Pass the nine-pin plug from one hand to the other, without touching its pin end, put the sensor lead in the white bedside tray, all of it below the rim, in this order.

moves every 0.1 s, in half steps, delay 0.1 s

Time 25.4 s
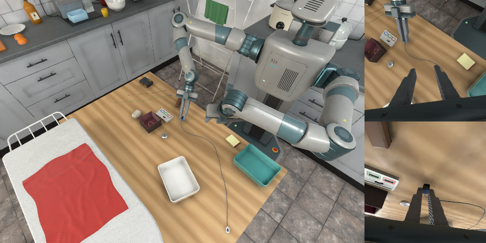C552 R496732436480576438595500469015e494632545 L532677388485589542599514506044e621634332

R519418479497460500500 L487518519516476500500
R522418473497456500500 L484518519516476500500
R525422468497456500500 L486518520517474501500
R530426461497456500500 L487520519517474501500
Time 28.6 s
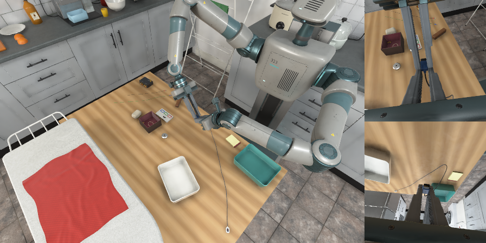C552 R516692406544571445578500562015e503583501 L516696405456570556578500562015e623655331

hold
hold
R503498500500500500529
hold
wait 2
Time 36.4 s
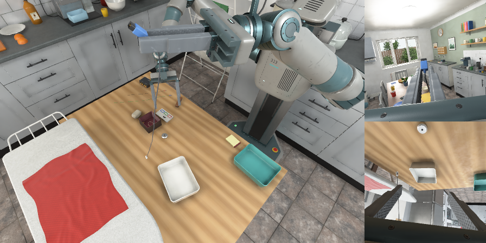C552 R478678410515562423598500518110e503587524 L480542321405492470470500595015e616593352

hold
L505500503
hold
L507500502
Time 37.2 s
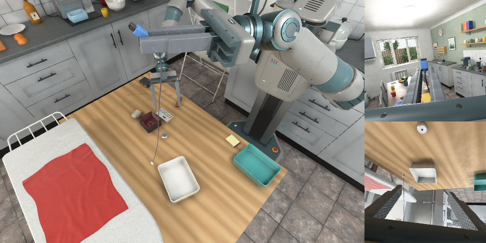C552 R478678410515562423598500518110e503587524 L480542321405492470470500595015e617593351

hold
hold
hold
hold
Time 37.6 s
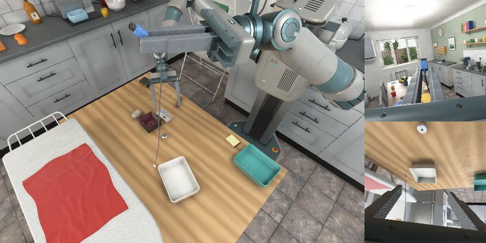C552 R478678410515562423598500518110e503587524 L480542321405492470470500595015e617593351

hold
hold
hold
hold
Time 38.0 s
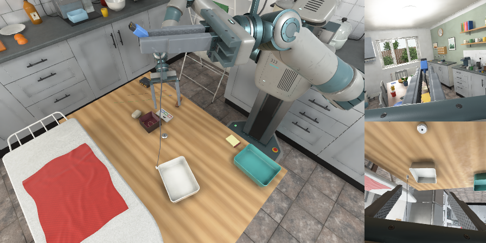C552 R478678410515562423598500518110e503587524 L480542321405492470470500595015e617593351

hold
hold
hold
hold
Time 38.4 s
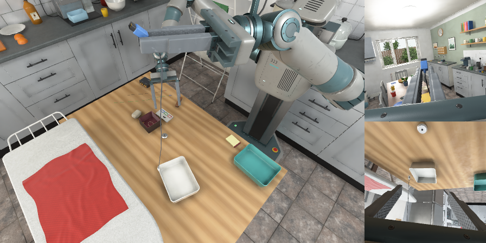C552 R478678410515562423598500518110e503587524 L480542321405492470470500595015e617593351

hold
hold
hold
hold
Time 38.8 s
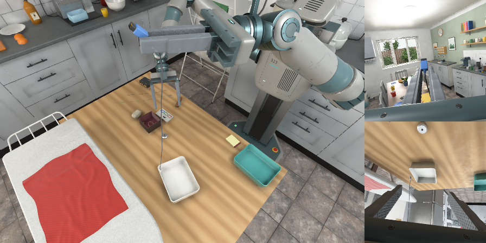C552 R478678410515562423598500518110e503587524 L480542321405492470470500595015e617593351

hold
hold
hold
hold
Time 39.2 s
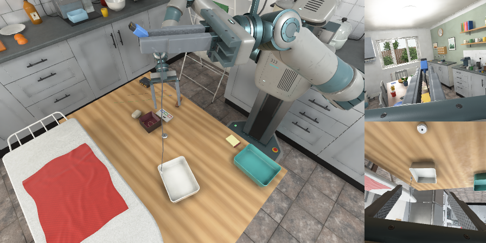C552 R478678410515562423598500518110e503587524 L480542321405492470470500595015e617593351

hold
hold
hold
hold
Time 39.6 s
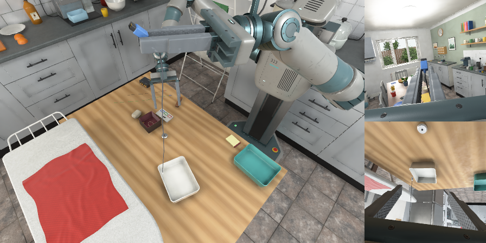C552 R478678410515562423598500518110e503587524 L480542321405492470470500595015e617593351

hold
hold
hold
hold
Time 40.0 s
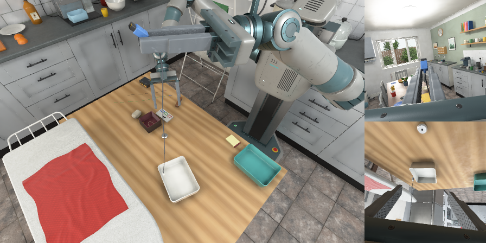C552 R478678410515562423598500518110e503587524 L480542321405492470470500595015e617593351

hold
hold
hold
hold
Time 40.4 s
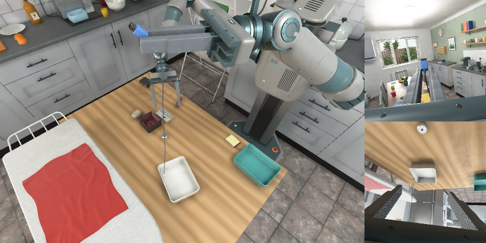C552 R478678410515562423598500518110e503587524 L480542321405492470470500595015e617593351

hold
hold
hold
hold
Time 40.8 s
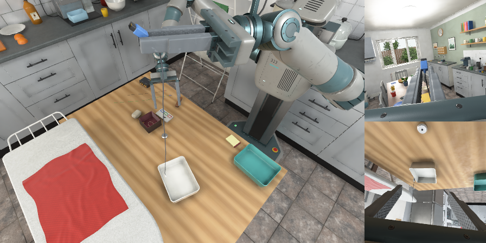C552 R478678410515562423598500518110e503587524 L480542321405492470470500595015e617593351

hold
hold
hold
hold
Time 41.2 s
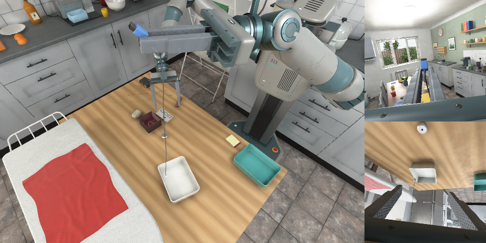C552 R478678410515562423598500518110e503587524 L480542321405492470470500595015e617593351

hold
hold
hold
hold
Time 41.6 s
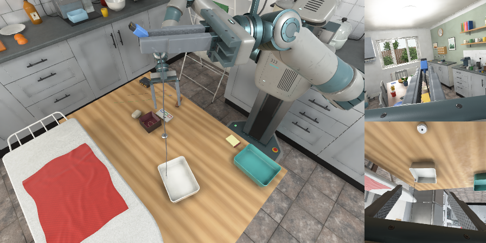C552 R478678410515562423598500518110e503587524 L480542321405492470470500595015e617593351

hold
hold
hold
hold
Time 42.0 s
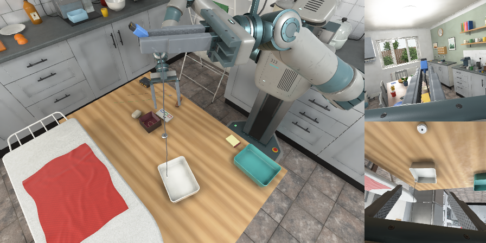C552 R478678410515562423598500518110e503587524 L480542321405492470470500595015e617593351

hold
hold
hold
hold
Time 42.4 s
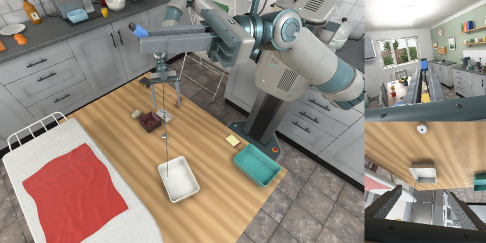C552 R478678410515562423598500518110e503587524 L480542321405492470470500595015e617593351

hold
hold
hold
hold
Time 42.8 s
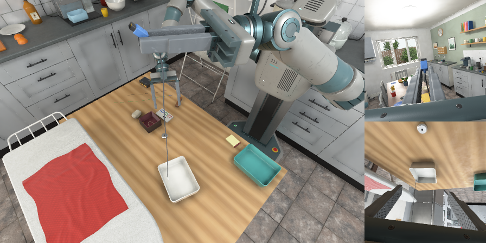C552 R478678410515562423598500518110e503587524 L480542321405492470470500595015e617593351

hold
hold
hold
hold
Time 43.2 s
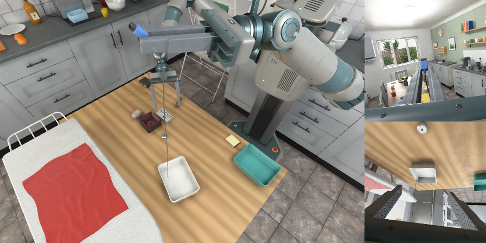C552 R478678410515562423598500518110e503587524 L480542321405492470470500595015e617593351

hold
hold
hold
hold
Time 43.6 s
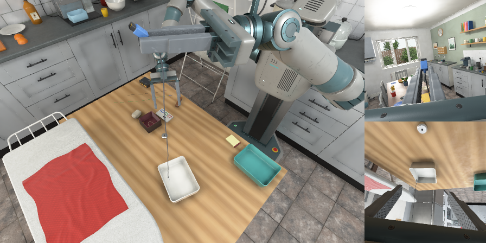C552 R478678410515562423598500518110e503587524 L480542321405492470470500595015e617593351

hold
hold
hold
hold
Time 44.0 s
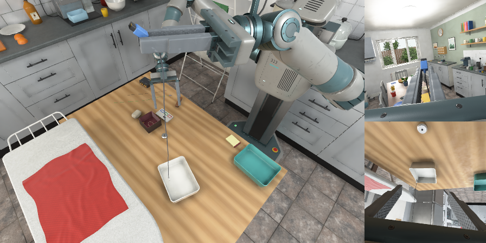C552 R478678410515562423598500518110e503587524 L480542321405492470470500595015e617593351

hold
hold
hold
hold
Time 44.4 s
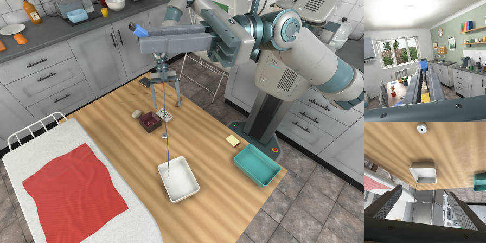C552 R478678410515562423598500518110e503587524 L480542321405492470470500595015e617593351

hold
hold
hold
hold
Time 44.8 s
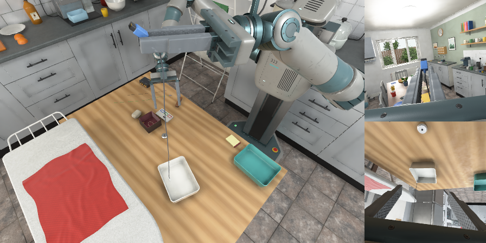C552 R478678410515562423598500518110e503587524 L480542321405492470470500595015e617593351

hold
hold
hold
hold
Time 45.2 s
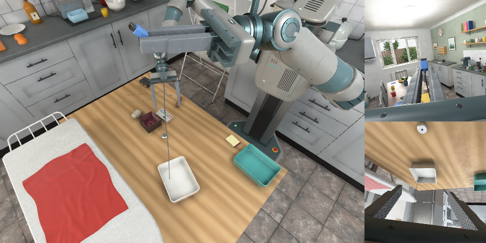C552 R478678410515562423598500518110e503587524 L480542321405492470470500595015e617593351

hold
hold
hold
hold
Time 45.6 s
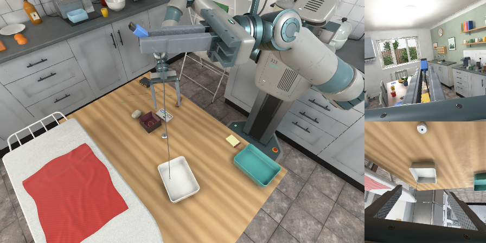C552 R478678410515562423598500518110e503587524 L480542321405492470470500595015e617593351

hold
hold
L500508484502500499500
L494522468502500496500
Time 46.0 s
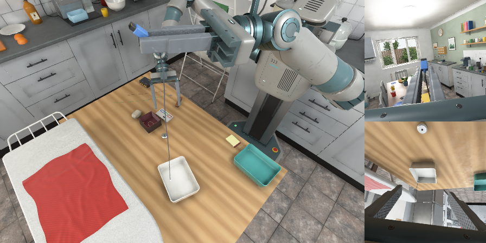C552 R478678410515562423598500518110e503587524 L480542321405492470470500595015e617593351

L499540456502500493500
L510554457502500490500
L525558471504500489500e527520464
L537556494504500489500e542516453
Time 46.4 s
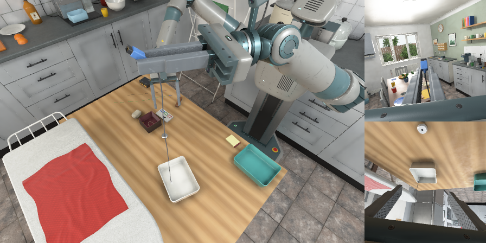C552 R478678410515562423598500518110e503587524 L480550313405497469469500595015e617596349

L546552529503500492500e555512447
L552550563503500492500e562510449
L551550590502502490500
L552554606504502489500
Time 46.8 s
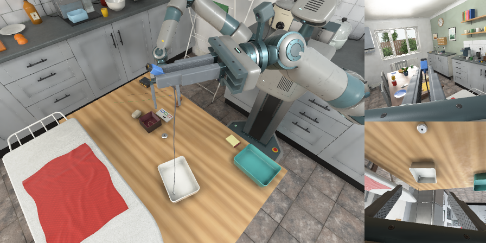C552 R478678410515562423598500518110e503587524 L488559321405502469469500595015e628597340

L543564608505502488500
L529576601505502485500
L510590582506500482500
L491604560507500481500e481516503
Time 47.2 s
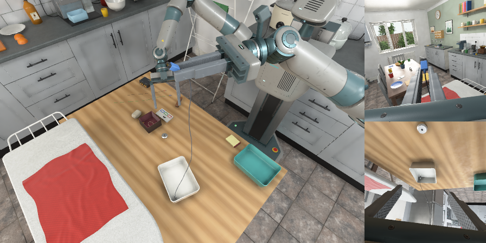C552 R478678410515562423598500518110e503587524 L493570336405509470470500595015e632599336

L472614538507500481500e467524507
L454622521506500479500e455532512
L438622508507500478500e439538521
L428620499507500478500e430540529
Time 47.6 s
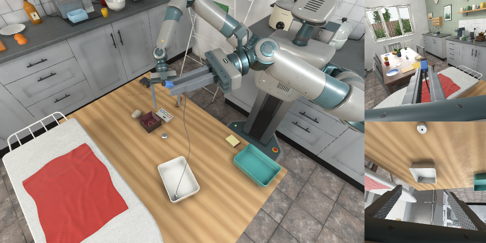C552 R478678410515562423598500518110e503587524 L487590343407521470469500595015e628602337

L424616491507500481500e428542533
L426612482506500482500
L437606467506500482500
L452592457505500485500
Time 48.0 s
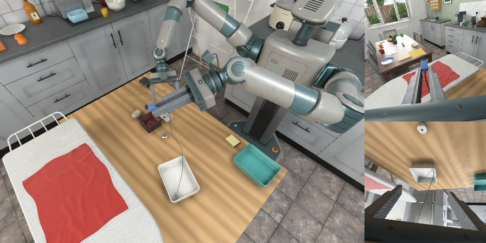C552 R478678410515562423598500518110e503587524 L474610341410534471470500595015e617609342

L474562464504500489500
L492530478
hold
hold
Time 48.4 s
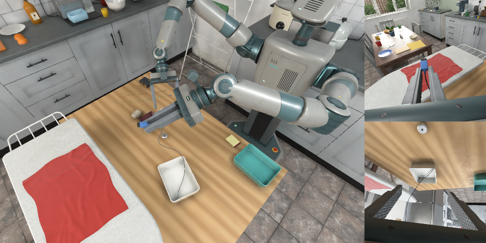C552 R478678410515562423598500518110e503587524 L468621335413540472470500595015e610614345

L504496502
hold
hold
hold
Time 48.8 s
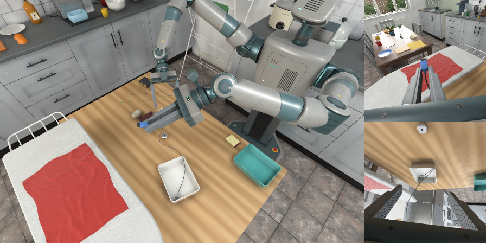C552 R478678410515562423598500518110e503587524 L468620335413540472470500595015e610614345

L503496500
hold
L503496500
hold
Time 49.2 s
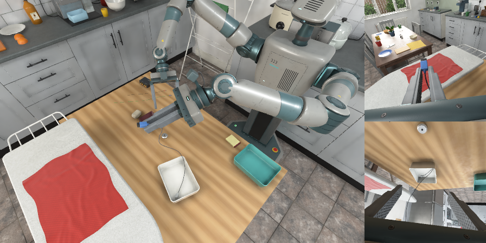C552 R478678410515562423598500518110e503587524 L468620335413540472470500595015e610614345

hold
hold
hold
hold
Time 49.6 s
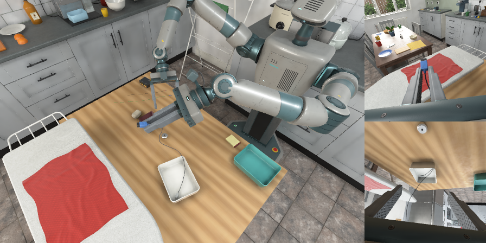C552 R478678410515562423598500518110e503587524 L468620335413540472470500595015e610614346

hold
hold
hold
hold
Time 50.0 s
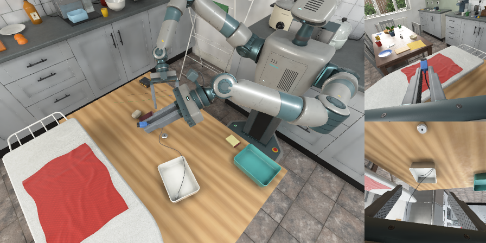C552 R478678410515562423598500518110e503587524 L468620335413540472470500595015e610614346

hold
hold
hold
hold
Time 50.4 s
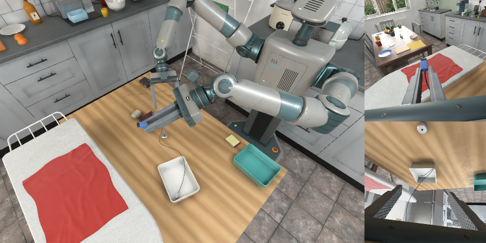C552 R478678410515562423598500518110e503587524 L468620335413540472470500595015e610614346

hold
hold
hold
hold
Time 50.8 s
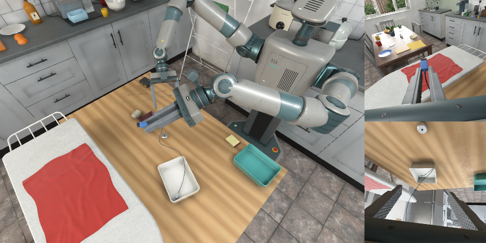C552 R478678410515562423598500518110e503587524 L468620335413540472470500595015e610614346

hold
hold
hold
L510530478502500496500
L518562453502500490500
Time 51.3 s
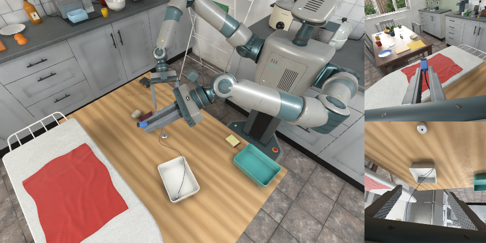C552 R478678410515562423598500518110e503587524 L468620335413540472470500595015e610614346

L530582427504500486500
L539582416504500486500
L546576410504500486500
L552572407505500488500
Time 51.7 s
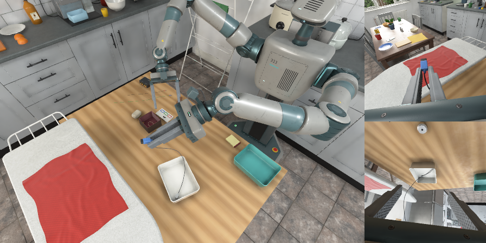C552 R478678410515562423598500518110e503587524 L471632325415546473470500595015e612620341

L558570405505500488500
L565570404505500488500
L574570408504500486500
L577570415504500486500
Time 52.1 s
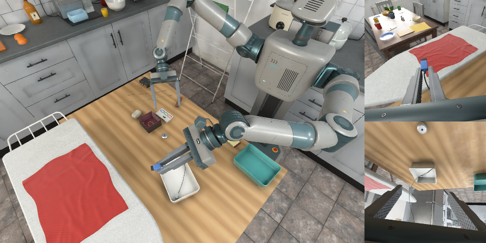C552 R478678410515562423598500518110e503587524 L482646307420554474470500595015e621628333

L581572428504500486500
L579574442505500488500
L574578463505500488500
L562576481504500486500
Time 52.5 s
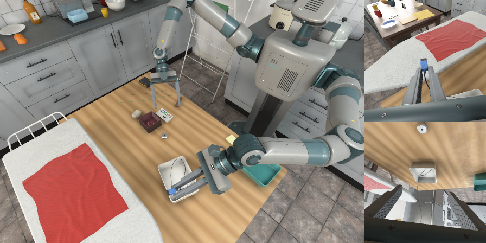C552 R478678410515562423598500518110e503587524 L493657296423560476470500595015e628632328

L540554494
L521526500
hold
hold
